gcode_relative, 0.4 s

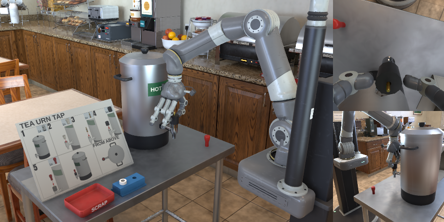R 572 108 175, 0 0 -100, -27 96 0, 47, tips 0 -36 158, 30 125 157, 0 34 160, -30 124 157. Camera -553 1044 759, 73 -58 -35, -62 -78 0

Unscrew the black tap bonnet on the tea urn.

G91 G1 X0.1 Y0.4 Z-0.4 A0.0 B0.1 C-40.0 S37.9
M100 (thumb) 0.0 3.9 0.1
M100 (middle) 0.0 -5.2 0.0
